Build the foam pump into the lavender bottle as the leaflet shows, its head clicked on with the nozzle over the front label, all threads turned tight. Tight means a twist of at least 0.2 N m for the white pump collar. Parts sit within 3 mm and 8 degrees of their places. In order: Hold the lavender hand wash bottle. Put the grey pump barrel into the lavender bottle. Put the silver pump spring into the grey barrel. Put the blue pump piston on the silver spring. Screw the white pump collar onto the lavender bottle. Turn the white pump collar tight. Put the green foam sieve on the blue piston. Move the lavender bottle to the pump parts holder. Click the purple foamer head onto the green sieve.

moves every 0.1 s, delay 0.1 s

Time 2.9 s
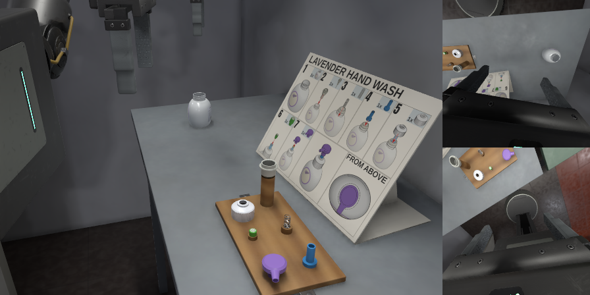C526 R474536377500600500499500400110e457457312 L488543501500600500501500600110e425471503

hold
B499500504
B498500514
B496500529
L498500501 B494500543
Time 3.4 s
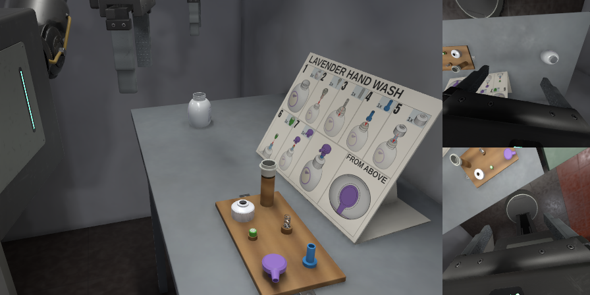C526 R473536379500600500501500400110e458457313 L485543503500600500499500600110e423471503

L497500502 B492500555
R498499502 L497500502 B490499563
B489499570
R499500500 B489499575
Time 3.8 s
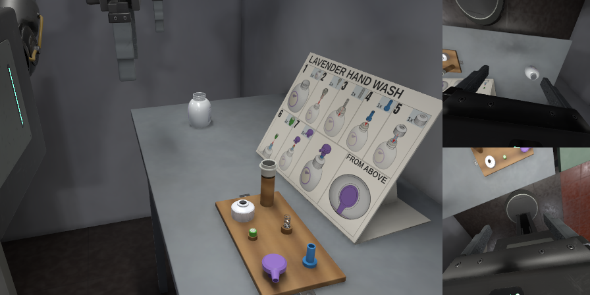C526 R466536394500600500520500402110e464457327 L453543519500600500479500598110e391471506

B489499576
L499500500 B489499574
L499500500 B489499568
B490499560
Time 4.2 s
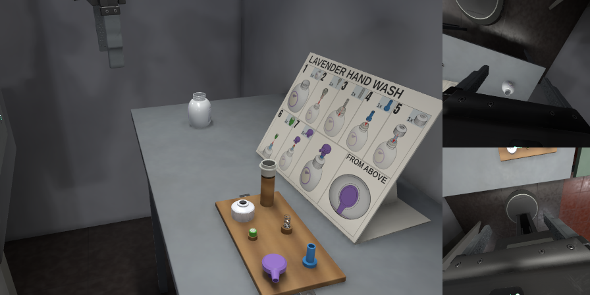C526 R455536409500600500541500409110e468457343 L415543528500600500458500591110e357471501

B492500550
L502499499 B495500538
B496500526
L504500500 B498500512
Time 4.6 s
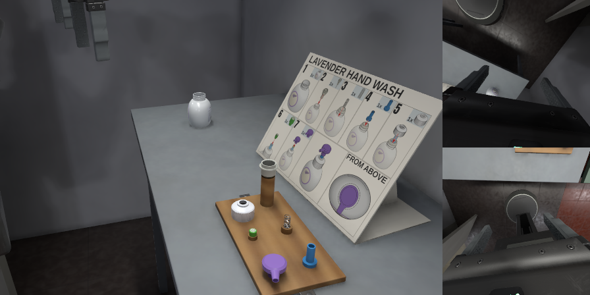C526 R448536416500600500552500415110e469457352 L394543529500600500448500585110e340471496

R502500499
L502500499
hold
hold
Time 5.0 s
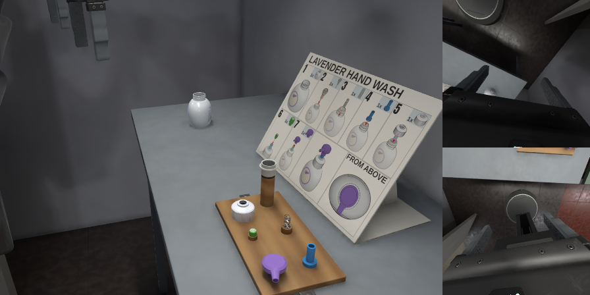C526 R448536416500600500552500415110e469457352 L394543528500600500447500585110e339471496

hold
R505504501500501501460 L503503503501504495500e491503500
R513509503499503501460 L508507507502509489500e480510502
R526517505499507502460 L515514513505517479500e459529510
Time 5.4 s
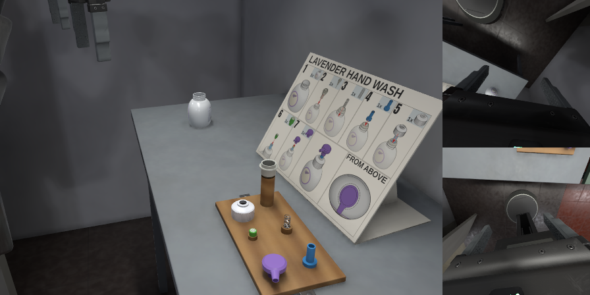C526 R449537416499600500552501414104e469457352 L394543529504600501450501587110e339471496

R535522508499509502460 L520518519509522471500
R541525511500511502460 L523521522515525468500
R542524512500511500500 L522520523520523470500e446576520
R545523510500512499500 L523519522524522472500e454568510
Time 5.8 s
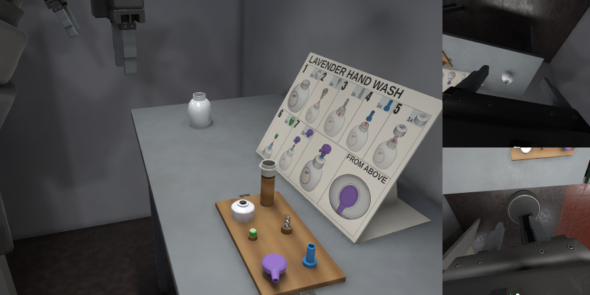C526 R463545419497600499541501409046e477462355 L402550536541591508478501598110e320488502

R548523509501512498500 L523519521530520475500e461554499
R549524509502512498500 L522519520535519477500e468538491
R553527510502513497500 L521522520541518480500e476529491
R556529511501515497500 L522526521547517484500e485529498
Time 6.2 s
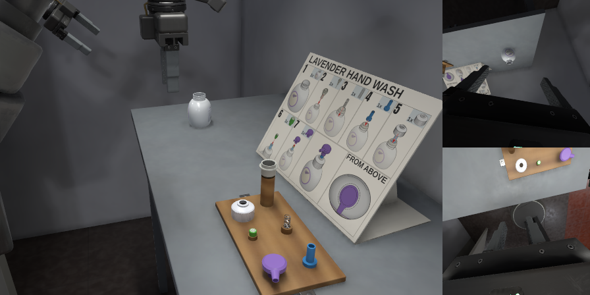C526 R484556423499600501523501403042e487471359 L412559545575561526503458591110e302513503

R558533512501516497500 L523530520551516489500
R557537512501517497500 L526533517553515494500
R556541511501517498500 L530534514555515498500
R553545509500518499500 L534535510555515502500
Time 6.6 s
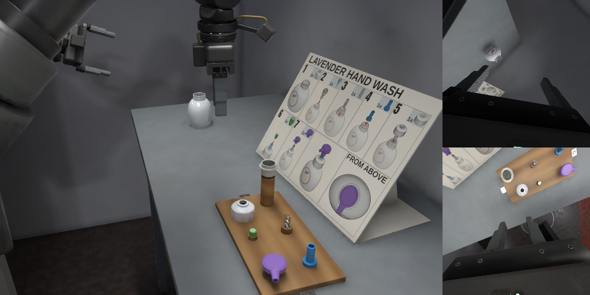C526 R504568427502600502503502400042e493478363 L421569551587531538509413549110e303523506

R549547508500518500500 L537537507555516506500
R541545507499516501500 L541538504554517509500
R531537506500513501500 L545538503555519511500
R520526504500509501500 L546538501554520512500
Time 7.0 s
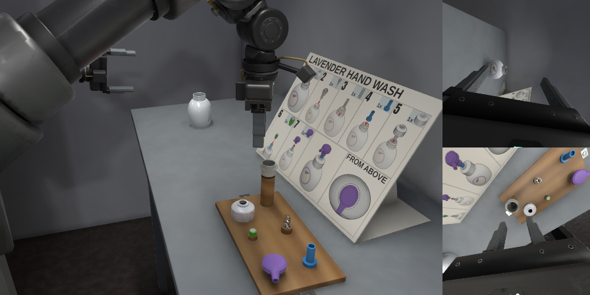C526 R522586429501600500481500402042e501493370 L437584554594511532520405476110e317542518

R512516502500506501500 L547539500555521513500
R505507501 L546539499554522514500
L542539500552522515500
R500500500 L535535500546520515500e541512509
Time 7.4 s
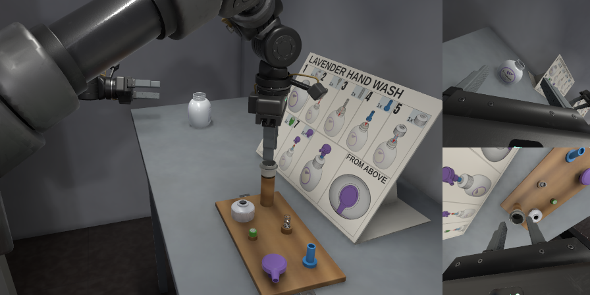C526 R526591430500600500474500403042e503501374 L455599554599511511515451414110e334558523

L528529500537517513500
L519520500527513510500
L510513500516508506500
hold
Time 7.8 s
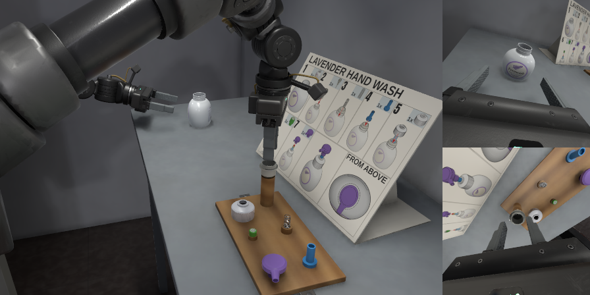C526 R526592430500600500474500403042e503501374 L466610554597525497498498400110e349562526

hold
hold
hold
hold
hold
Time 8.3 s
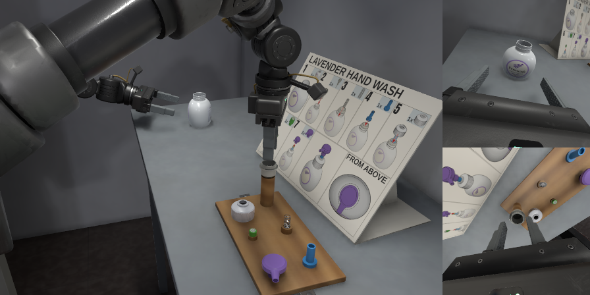C526 R526591430500600500474500403042e503501374 L466610554597526497497500400110e349562526

hold
L500500500
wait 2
L504501500500501500500
L508501499500502500500
L515502498500504500500
L521504497500505501500
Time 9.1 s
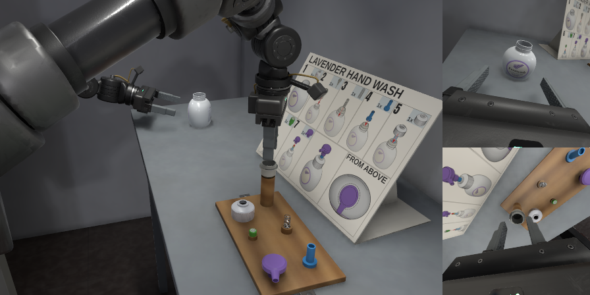C526 R526591430500600500474500403042e503501374 L468611553597525496496500400110e352563526

L528507496500506501500
L532507496501506500500
L531507496
L528507496500502500500
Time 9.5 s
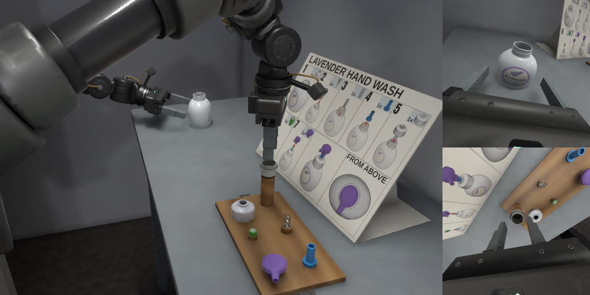C526 R526591430500600500474500403042e503501374 L477613552596526489488500401110e362566526

L523506497
L519505497
L513503498
L508502499
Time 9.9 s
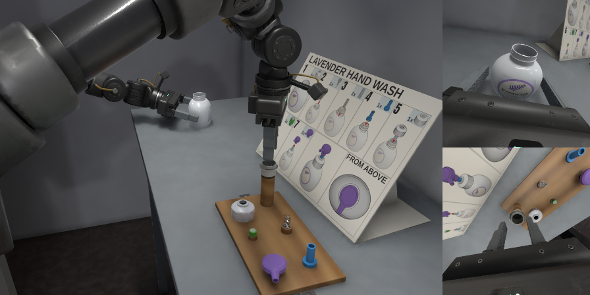C526 R526591430500600500474500403042e503501374 L487615551596526487486500401110e373569525

hold
hold
hold
L500500500500500500460
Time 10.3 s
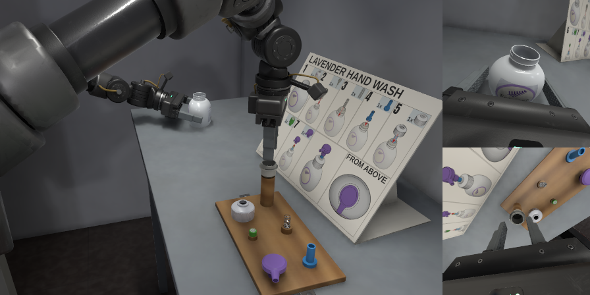C526 R526591430500600500474500403042e503501374 L489616551596526487487500401110e373569525

L500500500500500500460
L500500500500500500460
L500500500500500500460
L500500500500500500490
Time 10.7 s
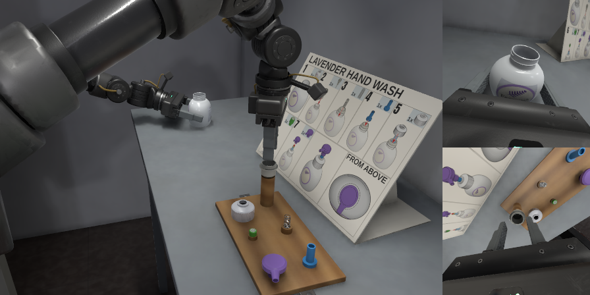C526 R526591430500600500474500403042e503501374 L489616551596526487487500401092e374569525

L500500500500500500490
L500497500500500500490
L500492500
L500486494
L501481484
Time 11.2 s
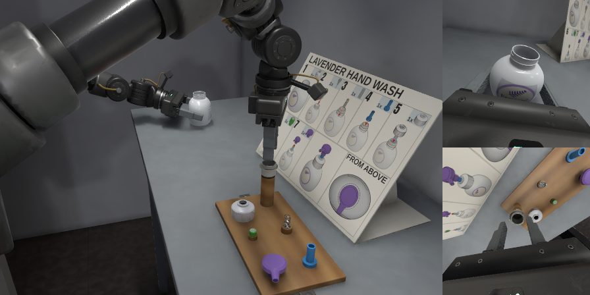C526 R526591430500600500474500403042e503501374 L489614551596526487487500401091e373569525

L502482467500501500500
L503490447500502500500
L504497433500503500500
L504500428500503500500
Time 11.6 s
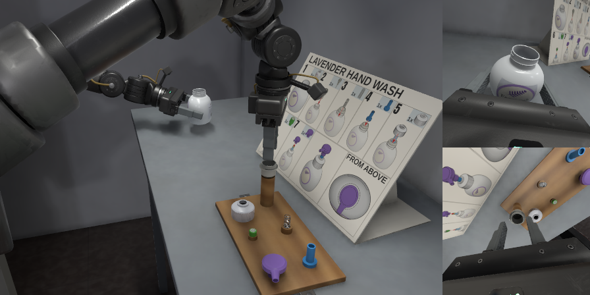C526 R526591430500600500474500403042e503501374 L490609532595526486485500401091e366566526

L505500428500503500500e499504499
L505500427500503500500e504504499
L505500428500503500500
L504500427499503500500
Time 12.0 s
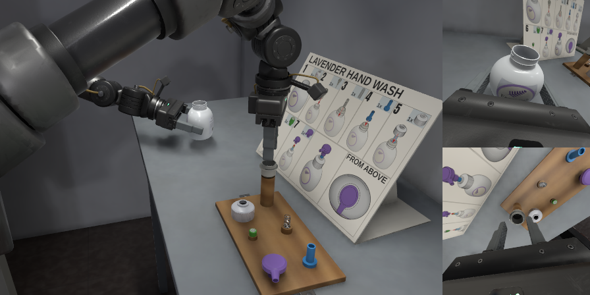C526 R526591430500600500474500403042e503501374 L491609508595526483482500402091e366567526

L504500428500503500500
L505499428500503499500
L505499429500503499500
L505500429499503500500e529522487
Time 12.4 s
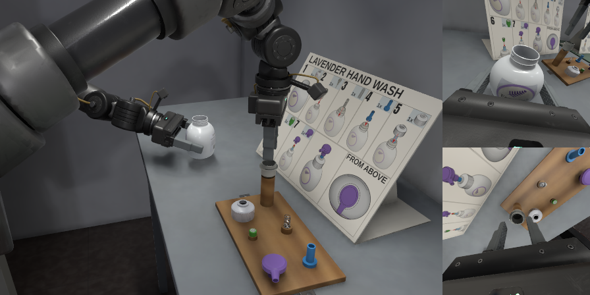C526 R526591430500600500474500403042e503501374 L492609479594526479479500402091e372573524

L504500428500503500500e533523484
L504500429500503500500e535526480
L504500429e536530475
L505500428500502500500e538533469
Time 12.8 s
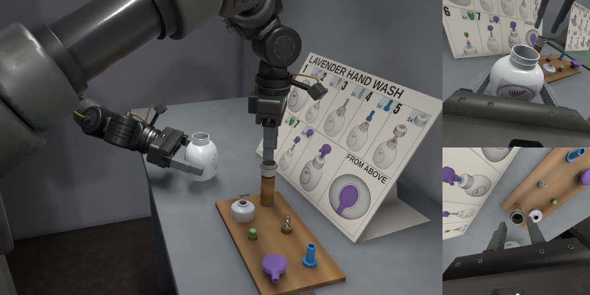C526 R526591430500600500474500403042e503501374 L494609452593526476475500403091e384582518

L505500428500502500500
L504500427500503500500
L504500429500503500500
L504499429e533535446
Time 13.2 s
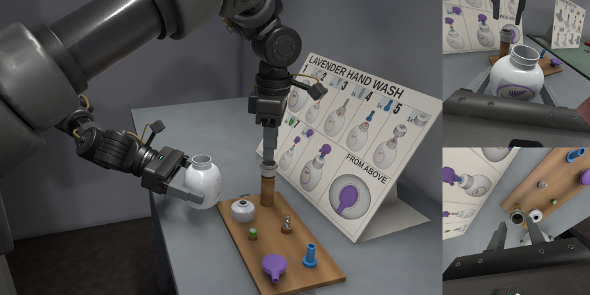C526 R526591430500600500474500403042e503501374 L495609423593526473472500404091e399596503

L504503437500502500500
L502509451
L501515470
L500518486
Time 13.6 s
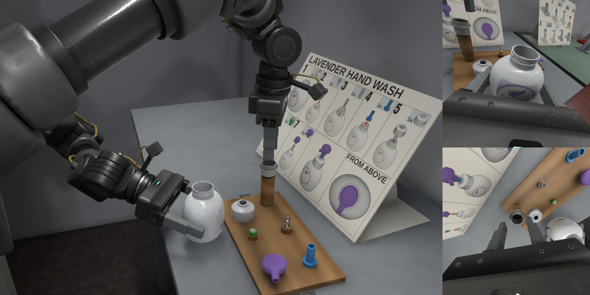C526 R526591430500600500474500403042e503501374 L497611401592526471470500405091e409608483

L500515497
L500509501
L500504501
L500501500
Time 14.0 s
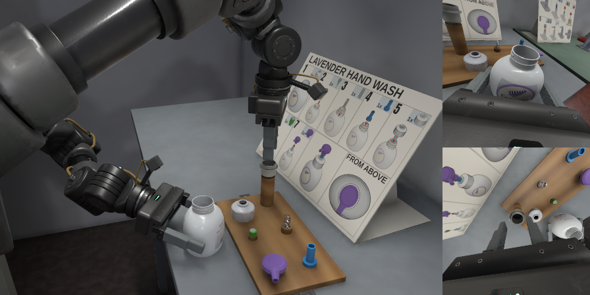C526 R526591430500600500474500403042e503501374 L497616399592526471470500405091e408611479

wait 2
R500503499
R500506498
R499512497
R499515498
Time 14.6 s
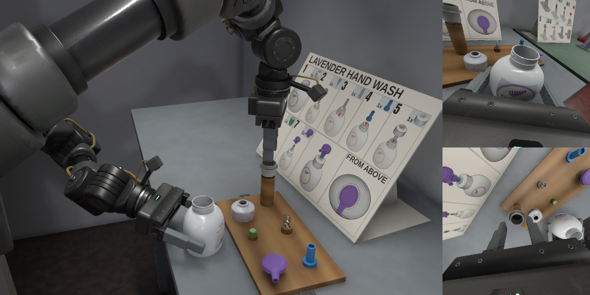C526 R526593430500600500474500403042e504502373 L497616399592526471470500405091e408611479

R500514499
R500510500
hold
R500502500
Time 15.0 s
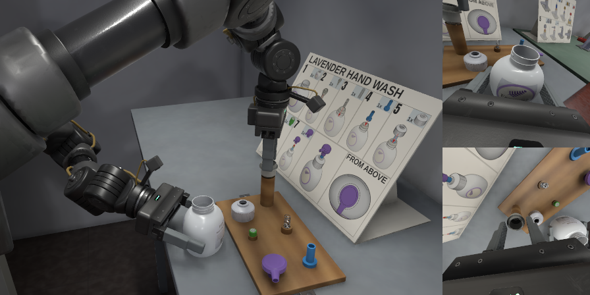C526 R526597429500600500474500403042e505504373 L497616399592526471470500405091e408611479

hold
hold
R500500500500500500494
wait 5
R500500500500500500494
